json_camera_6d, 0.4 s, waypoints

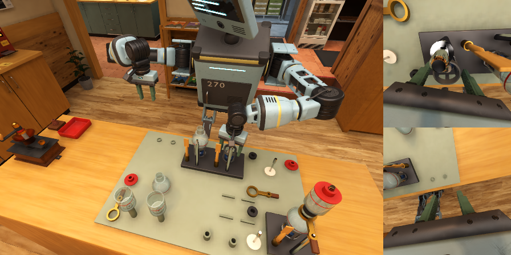R -198 -137 829, 2 74 67, -97 -15 18, 47. L 175 103 843, 1 73 68, -87 -32 36, 73. Base. Camera 750, -1 -73 -68
{"right": {"position": [-0.198, -0.137, 0.829], "rotation": [-0.235, 0.657, -0.716, -0.972, -0.147, 0.183], "gripper": 0.047}, "left": {"position": [0.175, 0.103, 0.843], "rotation": [-0.485, 0.600, -0.636, -0.874, -0.322, 0.363], "gripper": 0.073}, "base": [0.000, 0.000, 0.000]}

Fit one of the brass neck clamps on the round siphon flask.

{"right": {"position": [-0.206, -0.121, 0.808], "rotation": [-0.374, 0.649, -0.663, -0.927, -0.239, 0.290], "gripper": 0.033}, "left": {"position": [0.177, 0.069, 0.811], "rotation": [-0.485, 0.600, -0.636, -0.874, -0.322, 0.363], "gripper": 0.073}, "base": [0.000, 0.000, 0.000]}
